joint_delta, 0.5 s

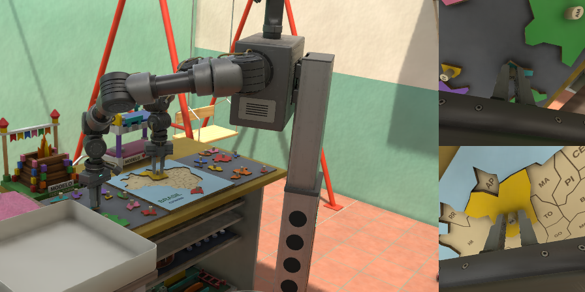R joints 73 12 -108 84 -67 -14 37, 483 -106 41, 0 0 -100, -82 -58 0, 21. L joints 81 23 -124 72 -52 3 -50, 565 263 38, 0 0 -100, 23 97 0, 10. Torso joints 814. Base. Camera -234 1707 798, 24 -92 -31, -96 -27 7

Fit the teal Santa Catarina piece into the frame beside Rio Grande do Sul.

R531561518596467499530500 L543511521619460462545490
